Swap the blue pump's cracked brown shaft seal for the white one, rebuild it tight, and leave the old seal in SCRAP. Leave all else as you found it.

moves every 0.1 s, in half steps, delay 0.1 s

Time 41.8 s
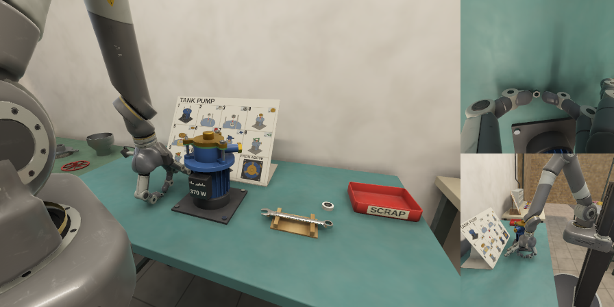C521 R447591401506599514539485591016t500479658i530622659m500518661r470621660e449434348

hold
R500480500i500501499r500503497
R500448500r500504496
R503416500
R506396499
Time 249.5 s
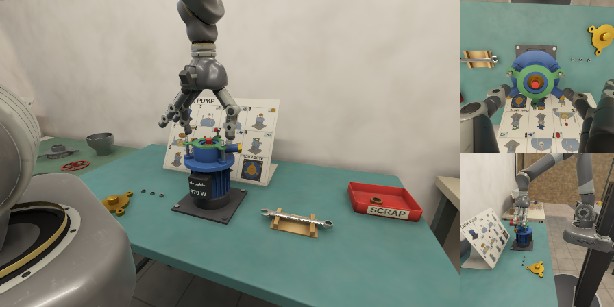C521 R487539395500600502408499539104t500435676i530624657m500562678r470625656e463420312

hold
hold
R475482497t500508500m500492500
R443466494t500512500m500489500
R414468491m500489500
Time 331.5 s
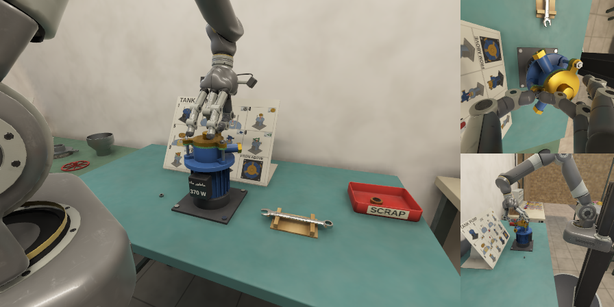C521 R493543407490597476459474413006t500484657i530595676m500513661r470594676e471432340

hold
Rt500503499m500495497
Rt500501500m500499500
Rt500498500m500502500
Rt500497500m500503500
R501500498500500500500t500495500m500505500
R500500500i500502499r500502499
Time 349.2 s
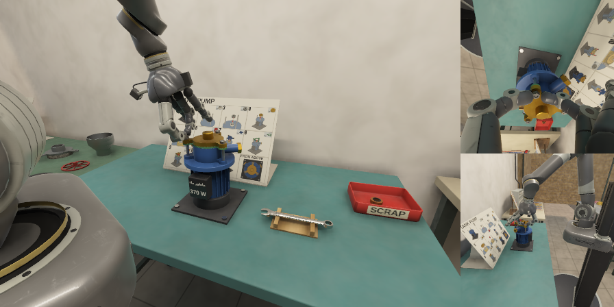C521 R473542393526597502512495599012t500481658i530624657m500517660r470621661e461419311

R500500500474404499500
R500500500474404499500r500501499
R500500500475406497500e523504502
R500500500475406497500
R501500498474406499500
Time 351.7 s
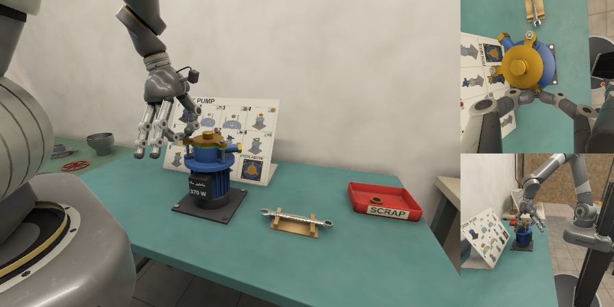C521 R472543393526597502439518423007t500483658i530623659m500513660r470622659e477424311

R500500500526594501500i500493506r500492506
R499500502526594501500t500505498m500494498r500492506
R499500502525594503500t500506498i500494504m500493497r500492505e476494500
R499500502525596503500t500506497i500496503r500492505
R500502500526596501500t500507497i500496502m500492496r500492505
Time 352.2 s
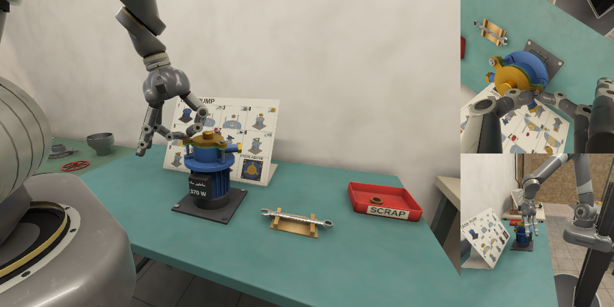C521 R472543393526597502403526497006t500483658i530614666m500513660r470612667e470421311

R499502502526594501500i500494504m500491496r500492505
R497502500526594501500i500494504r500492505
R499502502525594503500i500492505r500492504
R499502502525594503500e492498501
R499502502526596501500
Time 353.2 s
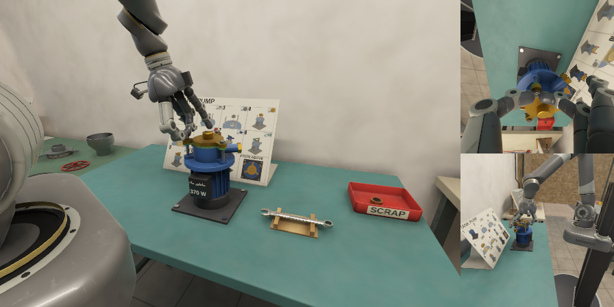C521 R473542393526597502532490594006t500484658i530600674m500513660r470595676e459419311

R499504502526594501500
R500502503526592501500
R500502503523592502500
R500502503523590502500
R502502501524590500500m500490494e502500501
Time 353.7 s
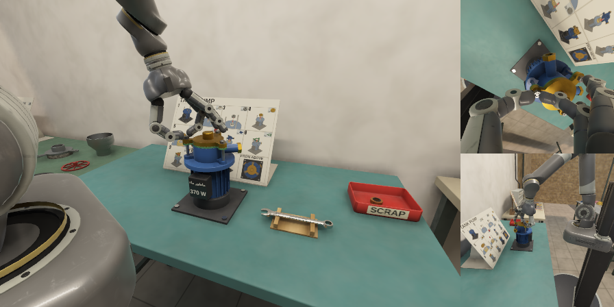C521 R473542393526597501595475519006t500484658i530595676m500513660r470595676e456419311

R500502500526590501500
R500502500525590503500
R500502500523590502500
R500502500523590502500
R498502499519566501500
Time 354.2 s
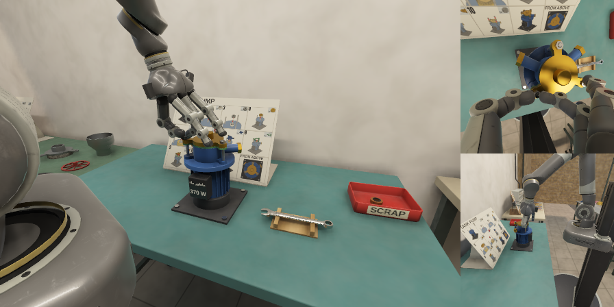C521 R473542393526597502578480440006t500484658i530595676m500513660r470595676e456419311

R498502499508528499500
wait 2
Rt500504498m500493496
Rt500501499m500498499
Rt500499500m500501500
R500502500497494500500t500497500m500502500
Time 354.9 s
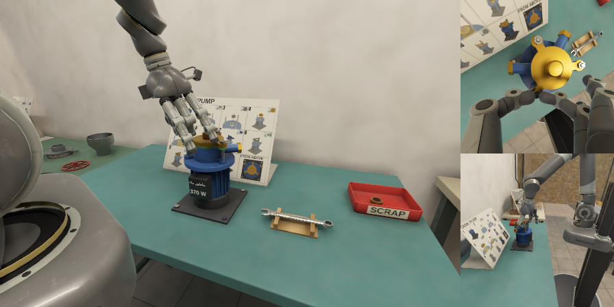C521 R473542392526596502556486418006t500484658i530595676m500513660r470595676e455419310

R500502500493476500500t500496500m500503500
R500502500488454499500t500497500
R500500500483432500500m500502500
R502500501478416499500i500502499r500502499
R502500501477410498500i500505497r500506497
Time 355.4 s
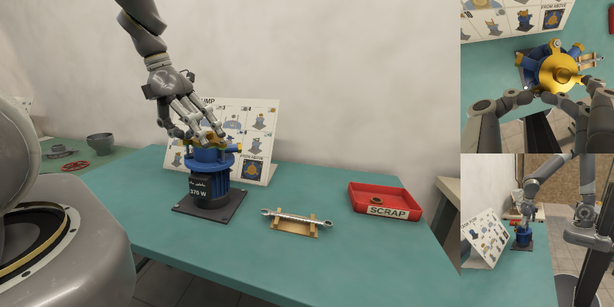C521 R473543393526597502588478459012t500481658i530595676m500517660r470595676e455419311

R499500502475410497500e513502502
R500500500475410497500
R502500501474410499500i500505498r500504498
R500500500476410500500i500508497r500507496
R499500502477410498500i500507497
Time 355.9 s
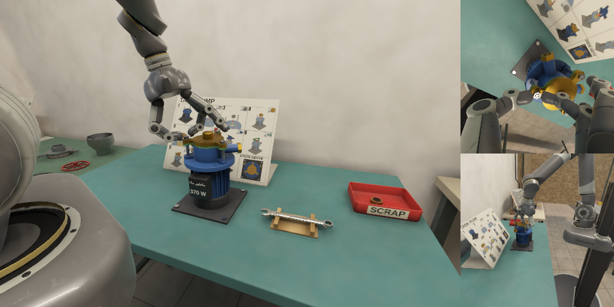C521 R473543393526597502585477548013t500481658i530604672m500517660r470603672e458419311

R500500500475408497500
R500500500474406499500i500503498r500504498
R499500502474406499500i500507495r500508495e514502500
R500500500475406497500i500510493r500510494
R500500500474406499500i500511491r500511492
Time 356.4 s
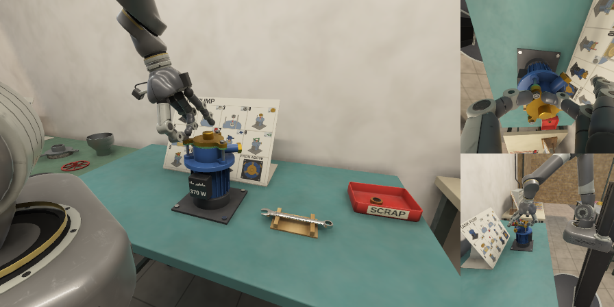C521 R473543393526597502521493597013t500480658i530611667m500517660r470611667e460419311

R498500499474404499500i500510492r500510493
R500500500474404499500i500507494r500507494e517502500
R500500500475406497500
R500502500474406499500
R498500499474404499500i500501499r500502499
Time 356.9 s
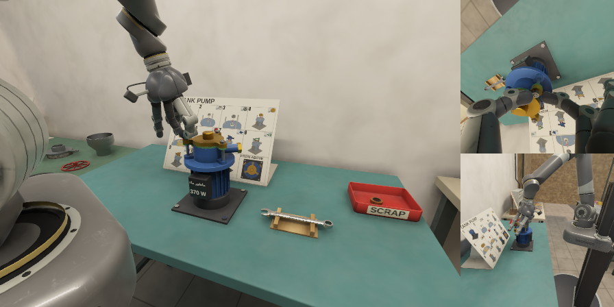C521 R472543393526597502434516574013t500480658i530623658m500517660r470623658e463420311

R500500500475404497500i500501499e524504497
R500500497475406497500
R501500498474406499500
R500500500474406499500
R500500497475406497500e535510502
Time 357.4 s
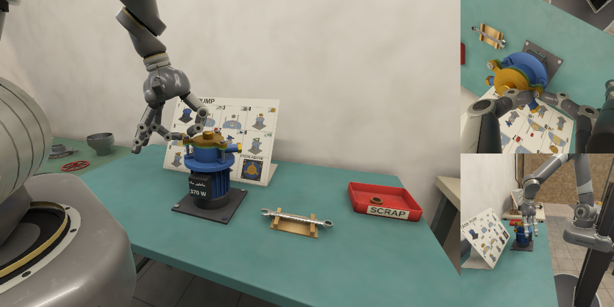C521 R472543393525597502406525476013t500480658i530624657m500517660r470624657e471422311

R501500498475406497500
R501500498474406499500i500501500
R501500498474406499500
R501500498481430499500
R500500500493470500500
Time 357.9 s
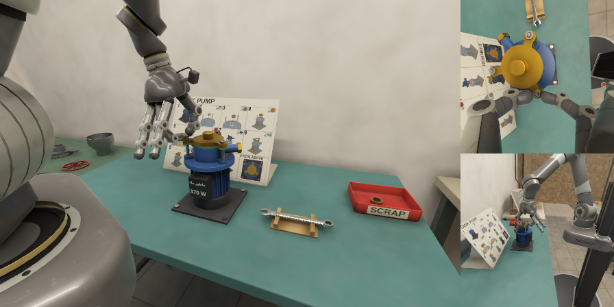C521 R472543392525597502455514412013t500480658i530625656m500517660r470624657e480424311

R500500500498496499500
hold
R500500500t500501500
Rt500505500m500495500
hold
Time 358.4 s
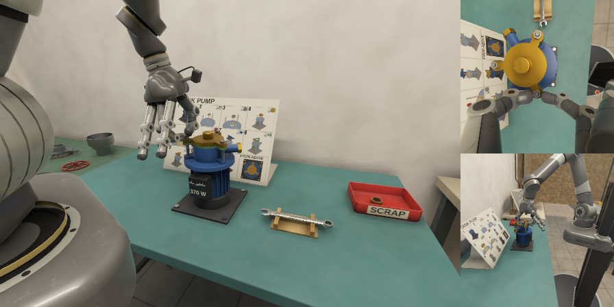C521 R472543392526597502460512409011t500481658i530625657m500516660r470624657e481425311

Rt500505500
Rt500500499m500499500
R500502500504514501500t500502498i500498502m500496497r500498501
R500502500510536500500i500496504m500495497r500496504
R498500499516560501500t500503499i500494505r500493506
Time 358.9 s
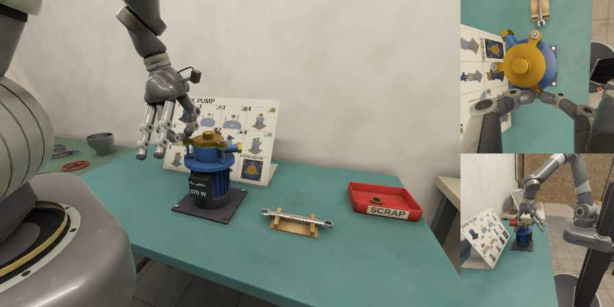C521 R473543393526597502448515416007t500483657i530623658m500514660r470622659e479424311

R497500500522580503500i500495505r500492506
R500500500525592503500i500495504m500494497
R499500502526596501500t500504498i500494504r500494504e472492502
R499500502526596501500t500505498m500493497r500492505
R500500500525594503500t500506497i500498501r500492505
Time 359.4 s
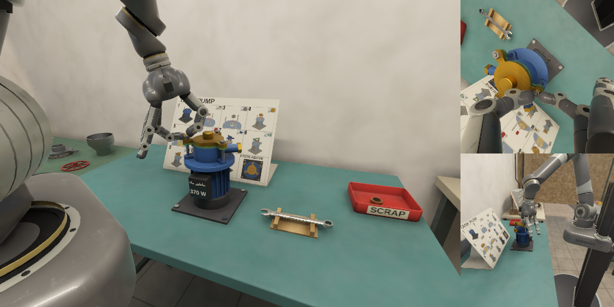C521 R472543393526597502405526481006t500483658i530612667m500513659r470613666e472422311

R500502500525596503500i500501499m500492496r500492505
R499502502526596501500t500507496i500502499m500491496r500492505
R499502502526594501500i500502499r500492504
R499502502525594503500i500502499r500492504
R499502502525594503500
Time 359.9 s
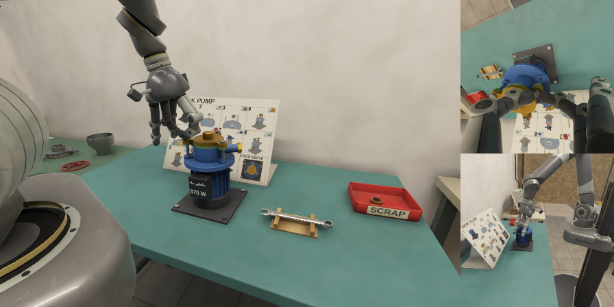C521 R473543393526597502430518570006t500483658i530609670m500512660r470600673e464420311

R499502502526594501500i500499500r500496502
R499502502526594501500e491500499
R499502502526594501500
R499502502526596501500
R499502502526596501500
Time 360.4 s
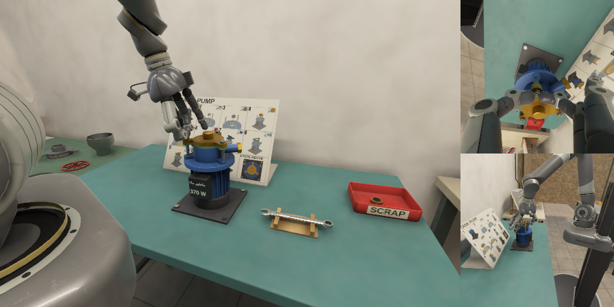C521 R473542393526597501515494599005t500483658i530602674m500512660r470596676e460420311

R499504502526594501500
R499504502526590501500
R499502502525590503500
R499502502525590503500
R500502503524590500500
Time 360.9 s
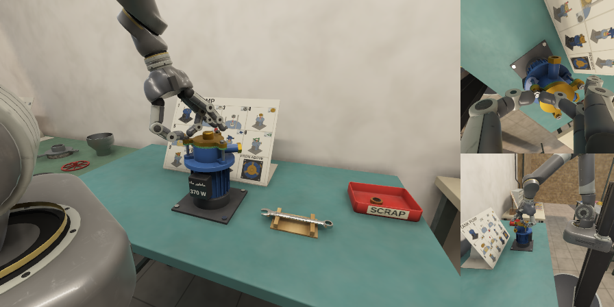C521 R473542393525597502590476536006t500484657i530602674m500513661r470596676e457419311

R500502500524590500500
R500502500523590502500t500505498i500506496m500490494r500499501
R500502500525590503500
R500502500526590501500
R500502500524590500500
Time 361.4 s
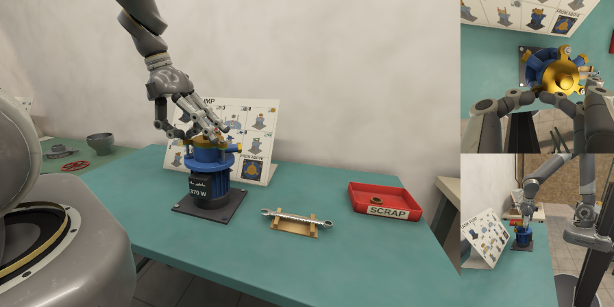C521 R473542393526597502587478456006t500484657i530602674m500513661r470595676e455419311

R500502500520582502500
R500502500512548501500
hold
hold
R499502502500498500500
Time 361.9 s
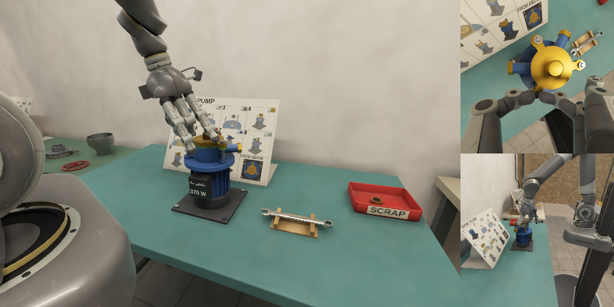C521 R473542392526597501556486418006t500484658i530603674m500513660r470595677e454419311

Rt500502499i500503499m500495498
Rt500499500i500501500m500499500
Rt500498500m500502500
R500502500498494499500t500496500m500503500
R500502500493476500500t500497500m500503500e510500500
R500502500488454499500i500503498m500503500r500504498
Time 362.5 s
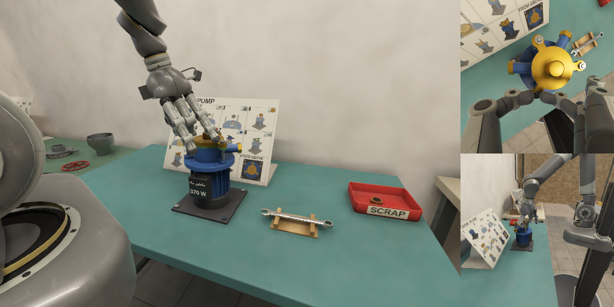C521 R473543392526597501562484423011t500481658i530602674m500515660r470595677e455419311

R502500501483432500500i500505497r500506497
R500500500477414498500i500507495r500508496
R502500501475406497500i500509494r500510495
R502500501474406499500i500508495r500514492
R500500500474408499500
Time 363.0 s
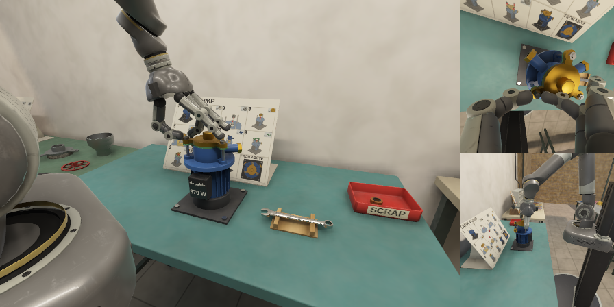C521 R473543393526597502596474487014t500480658i530606672m500517660r470605672e456419311

R500500500476408500500t500501500i500508494
R502500501476406500500i500506495e513500499
R502500501475406497500r500501499
R502500501475408497500i500503498
R502500501475408497500t500502499
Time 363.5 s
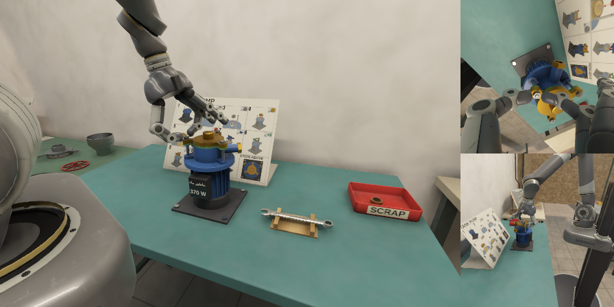C521 R473543393526597502559483579014t500480658i530616664m500517660r470614666e459419311

R500500500474406499500
R498500499474406499500
R497500500477408498500i500501499r500502498e516502499
R500502500477408498500i500504496r500506495
R501500498474408499500i500505495r500507494
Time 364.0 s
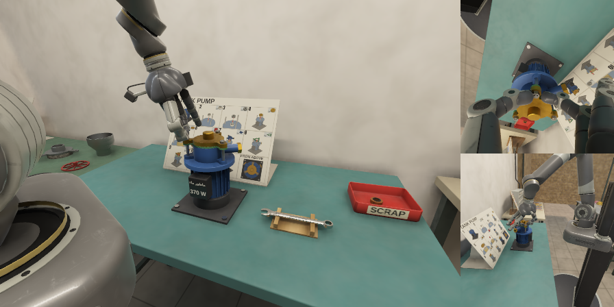C521 R472543393526597502481503598013t500481658i530617664m500517660r470615665e461419311

R500500500474406499500i500505496
R497500500475406497500
R498500499475408497500i500508493r500503498
R501500498475408497500i500505496e524506500
R500500500474404499500
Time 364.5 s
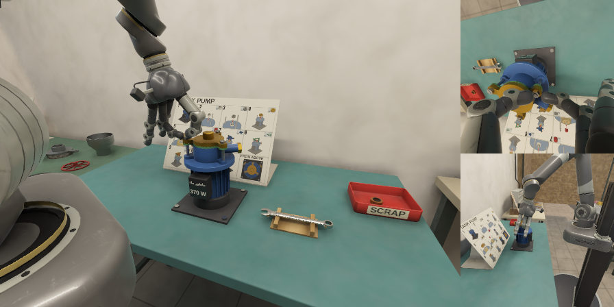C521 R472543393526597502412523542013t500481658i530622660m500517660r470623658e465420311

R500500497477412498500
R500500500487450498500i500501499r500500499
R500500500496486499500i500501499r500501499
hold
Ri500501499
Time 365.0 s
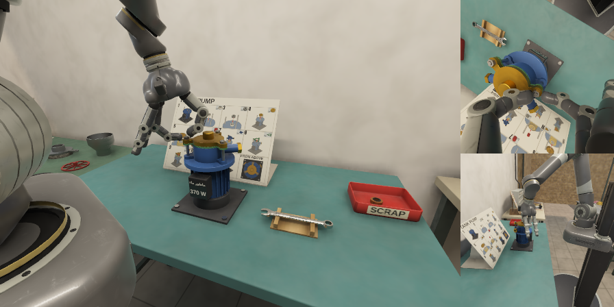C521 R472543393526597502404526490013t500481658i530624658m500517660r470624657e470421311

Rt500505500m500495500
hold
Rm500499500
Rt500501499i500499501m500497498
R500502500502506501500t500502497i500495504m500494496r500496503
R500502500507526500500t500504496i500493506m500490494r500493506
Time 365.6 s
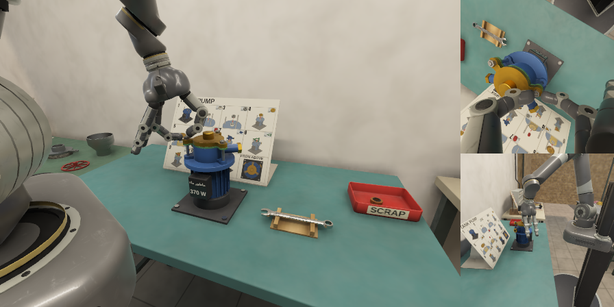C521 R472543393526597502404526490010t500483659i530625657m500517661r470625657e470421311

R500500500512548501500t500505496i500493506m500489494r500493506
R500500500519570501500t500506497i500492506r500492506
R502500501523586502500i500492506m500490496r500492506
R500500500525592503500i500492506r500492506
R499500502525592503500t500506497i500492505m500493497r500492505
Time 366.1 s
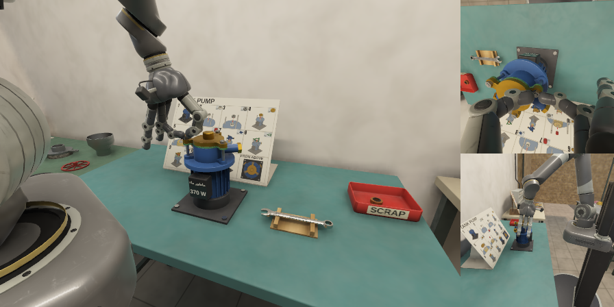C521 R472543393526597502413523544006t500483658i530614666m500512658r470614666e466420311

R500500500524592500500i500492505r500492505e490498500
R500500500524592500500i500494504r500493504
R499502502525592503500i500493504r500493504
R499502502526592501500i500495502r500494503
R499502502526594501500i500498501r500495502
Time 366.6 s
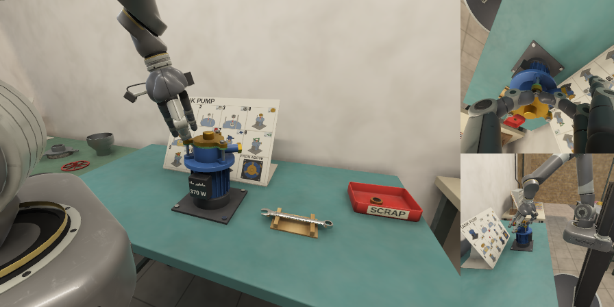C521 R473543393526597501492501600006t500483657i530602674m500512659r470602673e461420311

R499502502526592501500i500498501m500492495r500496502
R499502502526592501500i500496502r500496502
R499500502526592501500t500505498i500497501
R499500502525592503500
R500500500525592503500i500498501r500498500
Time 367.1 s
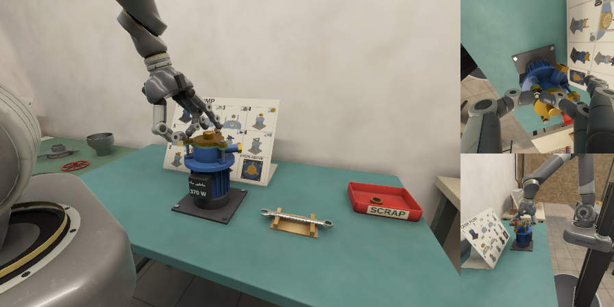C521 R473543393526597501573479565006t500483657i530597675m500513660r470596676e458419311

R500500500526592501500
R500500500524592500500
R500500500524594500500
R500500500526594501500
R498500499526592501500
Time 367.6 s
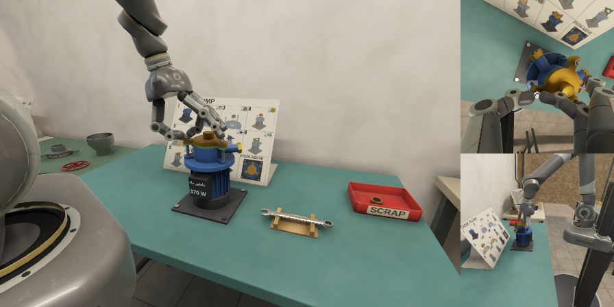C521 R473543393526597501596475486006t500484657i530596676m500513660r470594676e456419311

R498500499523584502500
R498500499513548502500t500504498m500490493
hold
hold
R499500502498500499500m500491494
